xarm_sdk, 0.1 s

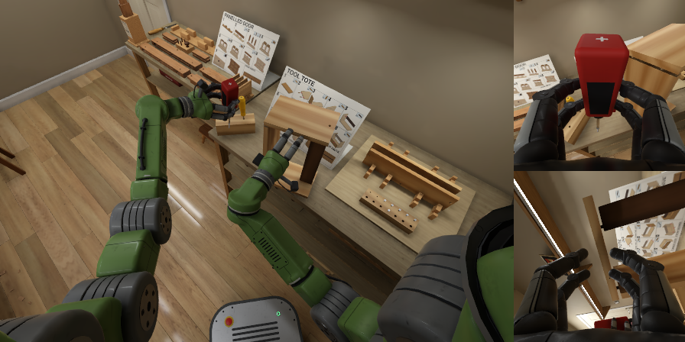R 543 -173 1138, 76 -65 -1, 16 20 -97, 30, tips 19 -23 147, 18 23 146, -18 23 147, -18 -23 146. L 739 -5 1145, 48 -81 -33, -88 -42 -23, 35, tips 19 25 146, 18 -25 145, -18 -25 145, -18 25 146. Base. Camera 104 -10 1662, 55 -7 -83, -13 -99 0
right.set_servo_cartesian([543.2, -173.2, 1137.5, -90.5, 14.5, -130.3])
right.set_gripper_position(205)
right.move_thumb(18.7, -23.4, 146.7)
right.move_index(18.4, 23.1, 146.1)
right.move_middle(-18.4, 22.5, 146.5)
right.move_ring(-18.4, -23.1, 146.5)
left.set_servo_cartesian([738.7, -4.9, 1145.0, -144.6, -66.4, -97.2])
left.set_gripper_position(233)
left.move_thumb(19.2, 25.2, 146.4)
left.move_index(18.4, -25.4, 145.3)
left.move_middle(-18.4, -25.4, 145.0)
left.move_ring(-18.4, 25.3, 146.2)
base.move(0.0, 0.0, 0.0)

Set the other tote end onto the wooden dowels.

right.set_servo_cartesian([538.0, -172.1, 1150.9, -95.0, 27.5, -139.0])
right.set_gripper_position(208)
right.move_index(18.4, 23.2, 146.1)
right.move_middle(-18.4, 22.9, 146.2)
right.move_ring(-18.4, -23.0, 146.5)
left.set_servo_cartesian([739.0, -4.5, 1145.3, -144.7, -66.4, -97.2])
left.set_gripper_position(133)
left.move_thumb(19.0, -11.9, 128.3)
left.move_index(15.4, 25.6, 112.3)
left.move_middle(-21.4, 23.6, 115.0)
left.move_ring(-21.4, -24.8, 115.2)
base.move(0.0, 0.1, 0.0)
